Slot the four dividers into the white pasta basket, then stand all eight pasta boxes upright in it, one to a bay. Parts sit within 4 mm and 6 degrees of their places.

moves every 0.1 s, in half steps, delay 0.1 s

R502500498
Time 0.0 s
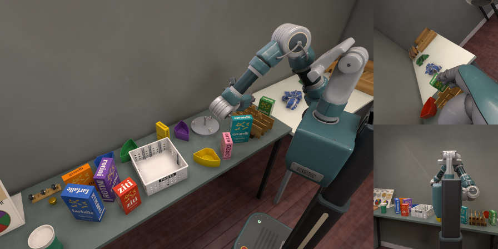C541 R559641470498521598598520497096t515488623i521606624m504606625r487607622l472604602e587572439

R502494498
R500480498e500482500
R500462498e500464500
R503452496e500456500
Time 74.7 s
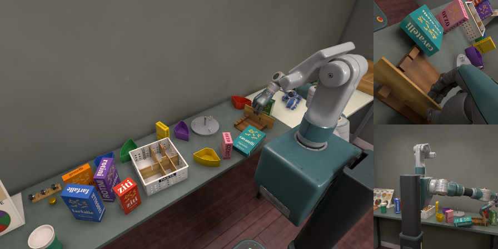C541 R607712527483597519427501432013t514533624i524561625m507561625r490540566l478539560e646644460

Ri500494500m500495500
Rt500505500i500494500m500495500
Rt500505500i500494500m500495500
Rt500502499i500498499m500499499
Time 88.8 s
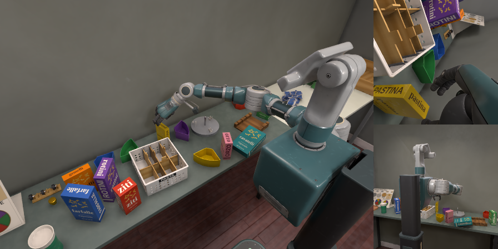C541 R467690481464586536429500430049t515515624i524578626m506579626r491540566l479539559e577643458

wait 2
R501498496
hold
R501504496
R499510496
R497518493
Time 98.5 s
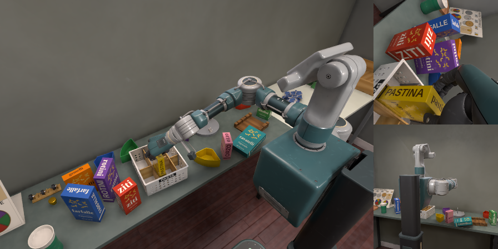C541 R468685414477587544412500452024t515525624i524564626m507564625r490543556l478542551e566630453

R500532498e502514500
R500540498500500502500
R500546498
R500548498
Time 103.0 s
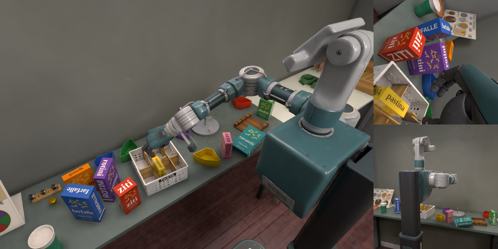C541 R468673414476587543412500452041t515519624i524575625m507575625r490540566l479539559e566619453

R500460498e500460500
R500460498e500460500
R500460498e500462500
R500462498e500464500
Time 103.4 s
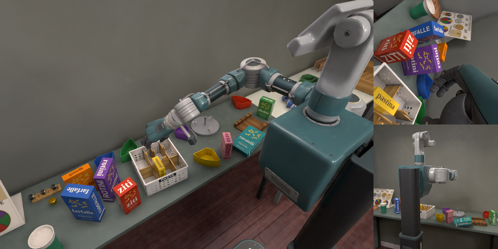C541 R468664414476587543412500452041t515519624i524575625m507575625r490540566l479539559e566610453

R500464498e500464500
R501462496e500464500
R501464496e500466500
R501470496e500470498
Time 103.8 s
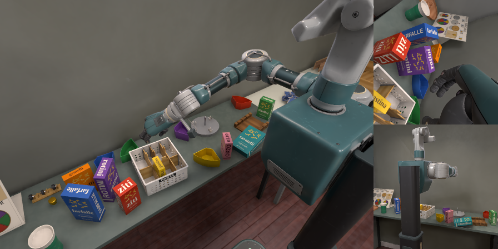C541 R468656414476587543412500452041t515519624i524575625m507575625r490540566l479539559e566601453

R500482498e498478498
Re502492500
hold
hold
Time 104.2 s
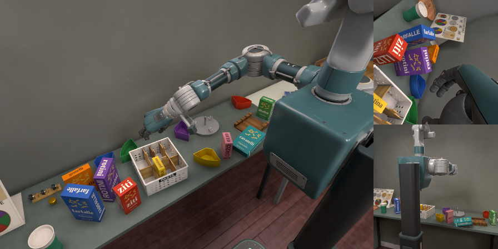C541 R467653414476587543412500452041t515519624i524575625m507575625r490540566l479539559e566597453

hold
hold
R510502501500502500500t500495500i500505500m500505500
R519508507500504500500t500492500i500508500m500508500
R534516515500506500500
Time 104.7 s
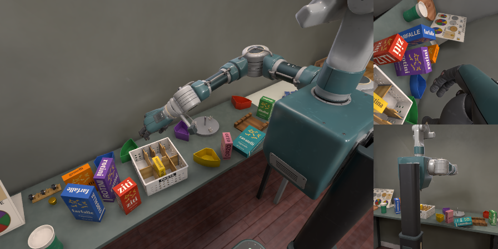C541 R468654414476587543412500452043t515518624i524576625m507576625r490540566l479539559e567597453

R551522524500508500500
R568528532500510500500e556514531
R581536538500512500500
R589538543500512500500
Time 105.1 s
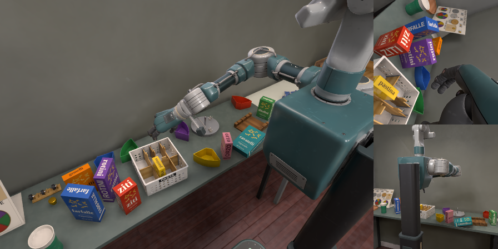C541 R478658420479587544410499457056t515511624i524582625m507583625r490540566l479539559e575600458

R591540544500514498500
R591542544500514498500e584522523
R589542543500514500500e588518519
R589542543500514500500e593522514
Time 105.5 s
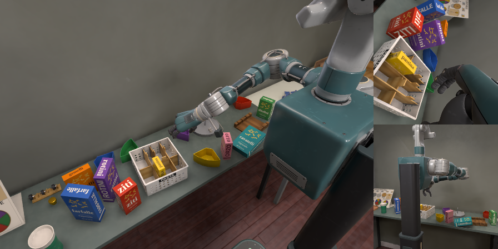C541 R500668431484587546405499468056t515511624i524582625m507583625r490540566l479539559e598607465

R591542544500514498500e596522508
R591542544500514498500e597520502
R589540543502514500500e598516496
R589542543502514500500e596510492
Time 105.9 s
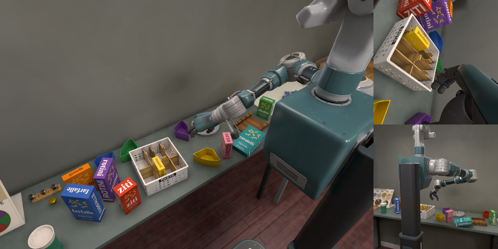C541 R517676440488587547403499476056t515511624i524582625m507583625r490540566l479539559e613611466

R589540542502514500500e595508486
R589540542502514498500
R585538541500512498500
R572534535500510500500
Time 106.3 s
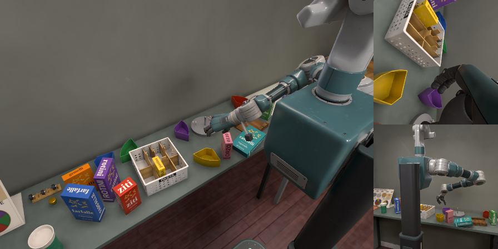C541 R536685450492587549401499486056t515511624i524582625m507583625r490540566l479539559e634613463

R556526529502510500500
R538518518
R523510509502504500500
R510504503500502500500
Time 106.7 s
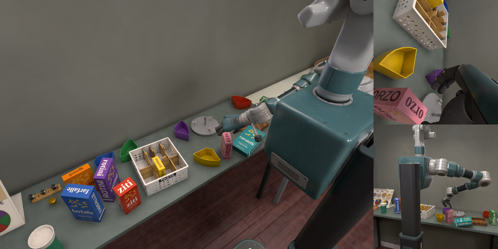C541 R549691457496586550400499493057t515511624i524582625m507583625r490540566l479539559e646613459

hold
hold
hold
hold
hold
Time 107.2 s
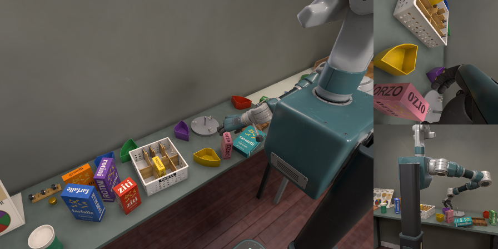C541 R551691458496587550400499494057t515511624i524582625m507583625r490540566l479539559e648613459

R499498496
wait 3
R498504498
R498512498
R498522498
R500528498502498500500
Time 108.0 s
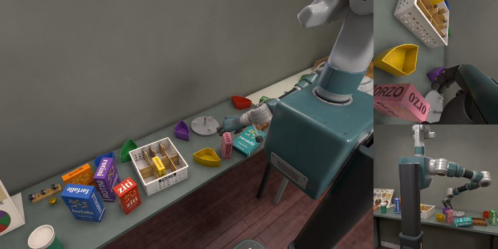C541 R550692457496587550400499494057t515511624i524582625m507583625r490540566l479539559e647614459

R500534498e492510501
R500536498500498500500e490512501
R498532498
R500526498
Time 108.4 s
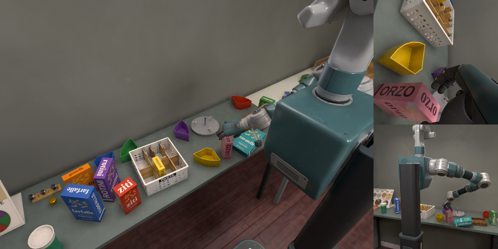C541 R550700458495586550400499492057t515511624i524582625m507583625r490540566l479539559e645618458

R499518496
R498512498
hold
hold
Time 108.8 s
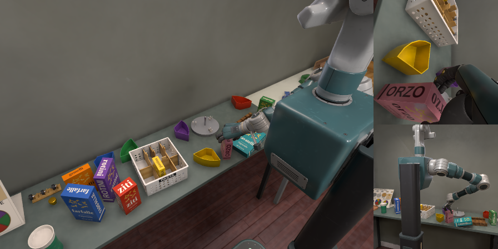C541 R550704458495586550400499492057t515511624i524582625m507583625r490540566l479539559e644620458

hold
Rt500506500i500495500m500495500
hold
Ri500495500m500495500
Rt500504500i500495500m500495500
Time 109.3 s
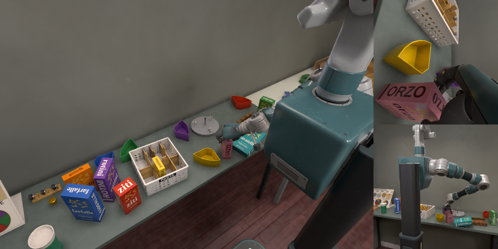C541 R550704458495586550400499492049t515515625i524579625m507579625r490540566l479539559e644620458

Rt500504500i500495500m500495500
Rt500504500i500495500m500495500
Rt500504500i500496500m500495500
Rt500504500i500496500m500495500
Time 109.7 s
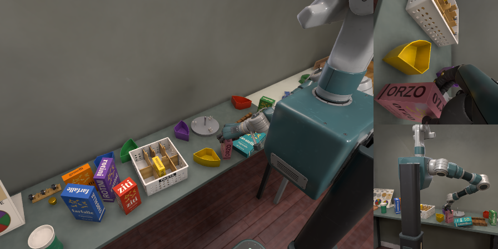C541 R550704458495586550400499492038t515520625i524573625m507573625r490540566l479539559e644620458

Rt499500500i500496500m500499500
Rt500504499i499499500m499498499
Rt501511498i499497499m499495498r500500498l500501498
Rt502517496i499495498m499493497r500500497l501500497
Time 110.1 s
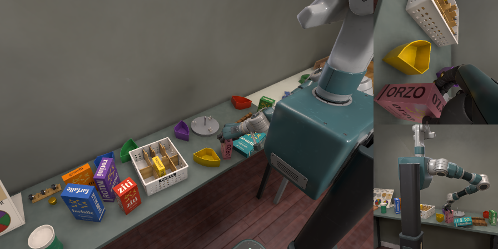C541 R550704458495586550400499492036t515520625i524570625m507571626r490540566l479539559e644620458

R500496498i499494499r500500497l501501497
R499490496t501516497i499492499m500492498r500500497l501501497
R499484496t500515497r500500497
R498480498r500500497l500500498
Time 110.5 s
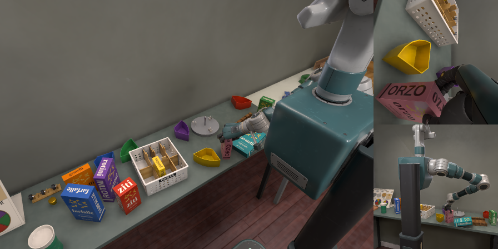C541 R550704458495586550400499492033t516523624i523571625m506570625r490540563l479540556e644619458

R500478498r500500497l500500498
R500480498
R499486496r500501497l500501498
R499494496
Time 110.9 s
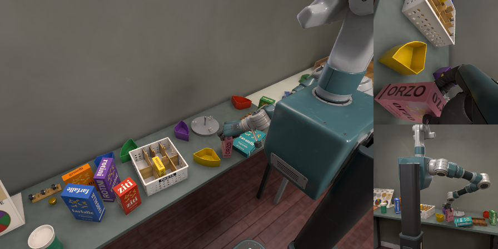C541 R550700458495586550400499492033t516522624i523570625m506570625r490540559l479540553e646617458

hold
Rr500501499l500501499
hold
R500494498
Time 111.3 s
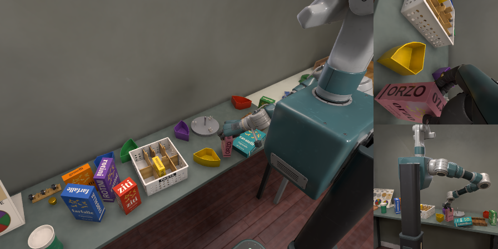C541 R550699458495586550400499492033t516522624i523570625m506570625r490541557l478541551e646617458

R500484498t499515496r499501499
R499466496
R497448495
R489434492500498500500
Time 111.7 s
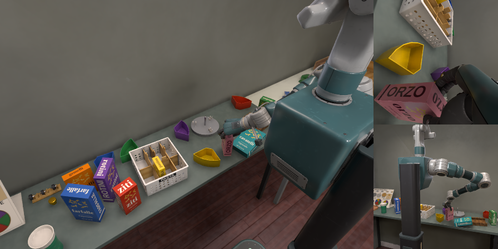C541 R550696458495586550400499492033t514522624i523570625m506570626r490542556l478542551e646616459

R478428487500496500500e492462513
R459434476500492500500
R440446467498488498500
R425462459498484498500
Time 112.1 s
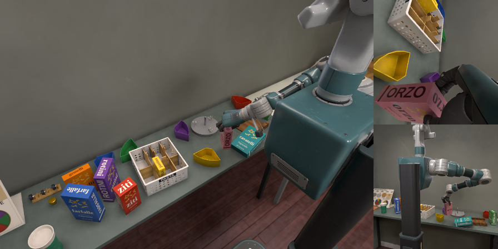C541 R546682455493586550401499489033t514522624i523570625m506570626r490543556l478542551e644609461

R410474452498480500500
R404482449498478500500e402494520
R401486447500478500500e397494515
R401488447500480502500e398496507
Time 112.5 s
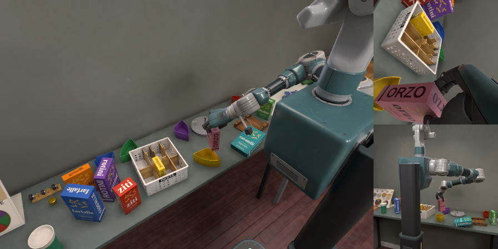C541 R528676446488587547403500476033t514522624i523570625m506570626r490543556l478542551e626608466

R403490447500480502500
R405492447500478502500
R407498448500478500500t502515497
R416504455500482500500e417498486
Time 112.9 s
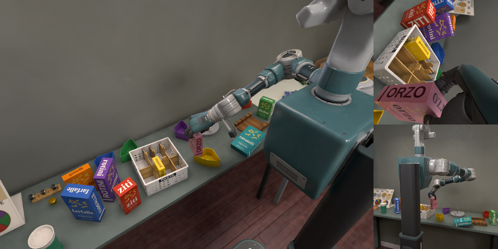C541 R506674435480587545408499461033t514522624i523570625m506570626r490543556l478542551e604607466

R429508461500484502500e432500484
R450508470502488502500e450504484
R468506481502492502500e467500489
R484504487e483502493
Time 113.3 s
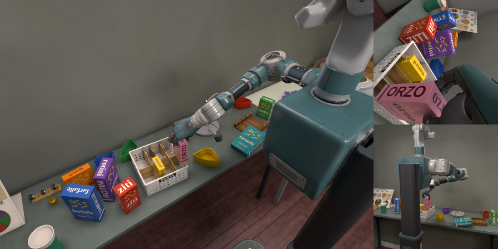C541 R491676427475587542413499450033t515522624i523570625m506570626r490543556l478542551e589607463

R493500493
hold
hold
R500502498
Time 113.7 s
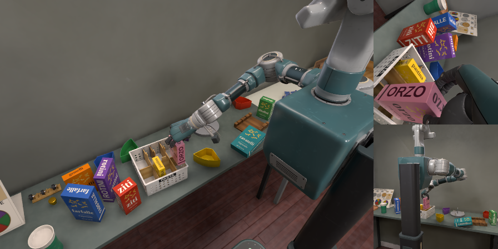C541 R489676426474587542414499449033t515522624i523570625m506570626r490543556l478542551e586608462

R500504498
R503510496500500502500
R503516496
R503522496
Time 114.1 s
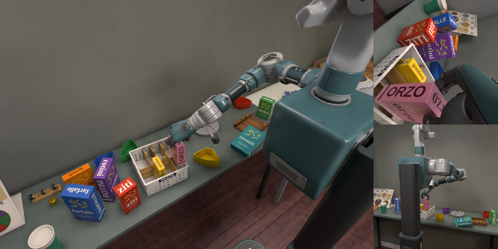C541 R489678426473587542414498449033t515522624i523570625m506570626r490543556l478542551e587609462

R501524496
R501524494
R501520496
R500514498t500515497
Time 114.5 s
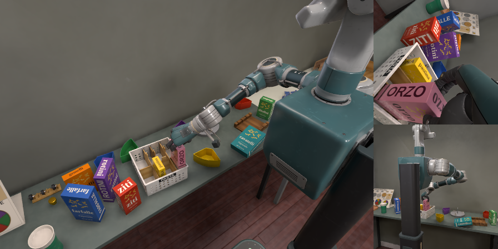C541 R489683426473587542414498449033t515522624i523570625m506570626r490543556l478542551e587613461

R500508498
R498502498
hold
hold
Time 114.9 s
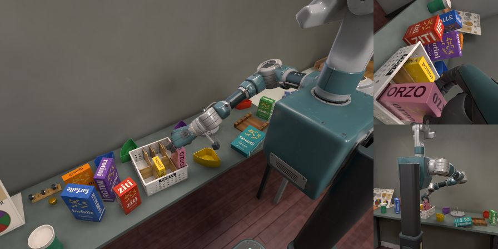C541 R489685426473587542414498449033t515522624i523570625m506570626r490543556l478542551e587615461

hold
R501504496
R499512496502502502500
R499522496
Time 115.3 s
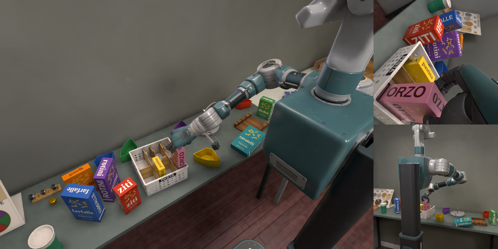C541 R489686426473587542414498449033t515522624i523570625m506570626r490543556l478542551e588616460

R496532497
R496542497
R499548496502500500500
R501546496e498530488
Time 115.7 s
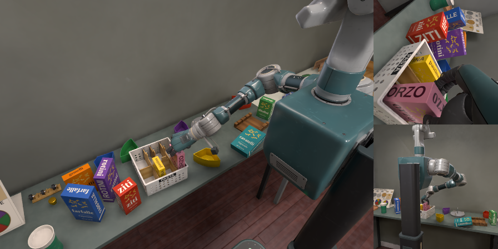C541 R488692426472586542414497450033t515522624i523570625m506570626r490543556l478542551e587621459

R500540498e498524490
R500530498e499518492
R500520498e499514492
R501512496e499508496
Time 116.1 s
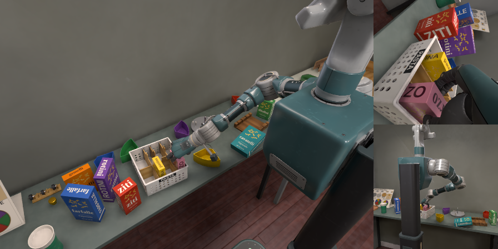C541 R488701426472586543414498450033t515522624i523570625m506570626r490543556l478542551e587627456

R499506496
hold
hold
R500502498t500511498i500494498m500494498
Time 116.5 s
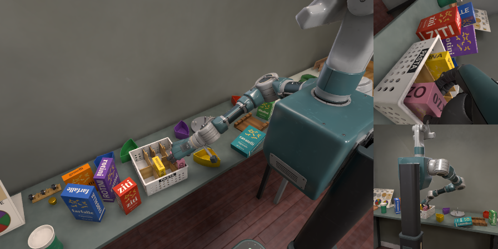C541 R488703426472586543414497450033t514522624i523570625m506570626r490543556l478542551e587628456

Rt500504499i500498499m500498499
Rt500499500i500501500m500501500
Ri500502500m500501500
Rt500499500i500502500m500502500
Rt500498500i500502500m500502500
Rt501494500i500506500m500507500r500499501l500499501
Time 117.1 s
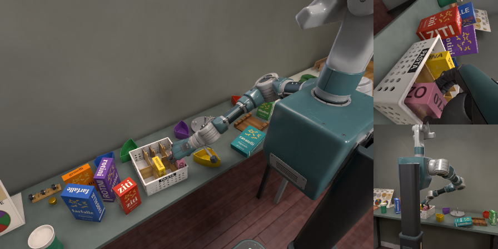C541 R488703426472586543414497450037t514520624i524572625m506572626r490543556l478542551e587628455

Ri500507500r500497503l500500503
Ri500505500r500498506l501498505
Rl500499503
R499498496l501498504
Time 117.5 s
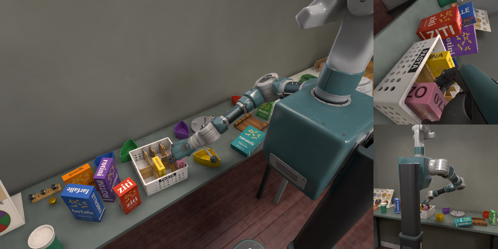C541 R488703426472586543414498450049t514514624i524579625m506579626r490540561l478540555e587628455

R499494496r500500502l501499504
R500488498r500500502l501499503
R500476498t500501500r500500502
R500466498r500500502l500500501
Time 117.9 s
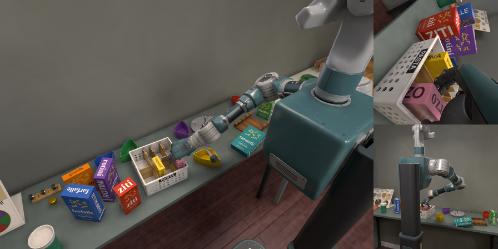C541 R488701426472586543414497450050t515514624i524579625m506579626r490540564l479539559e587627456

R500452498r500500502
R500438498
R498424498e495446518
R499418496e493440517
